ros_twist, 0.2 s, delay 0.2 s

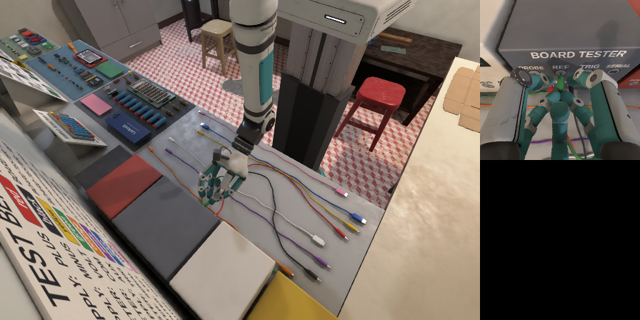R 578 115 104, 82 8 -57, -40 -63 -67, 23, tips 0 -29 146, 28 -9 147, 5 6 146, 12 -17 93, -7 -2 146. Base. Camera 717 393 669, -40 -44 -80, -72 70 -3

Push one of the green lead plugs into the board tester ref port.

twist: {linear: {x: 0.023, y: 0.002, z: 0.005}, angular: {x: -0.03, y: -0.02, z: 0.00}}
gripper: {position: 0.019}
thumb: {thumb_x: 0.000, thumb_y: 0.000, thumb_z: 0.000}
index: {index_x: 0.000, index_y: 0.000, index_z: 0.000}
middle: {middle_x: -0.006, middle_y: -0.009, middle_z: -0.005}
ring: {ring_x: 0.000, ring_y: 0.000, ring_z: 0.000}
little: {little_x: 0.008, little_y: -0.002, little_z: -0.005}
cmd_vel: {linear: {x: 0.000, y: 0.000}, angular: {z: 0.00}}
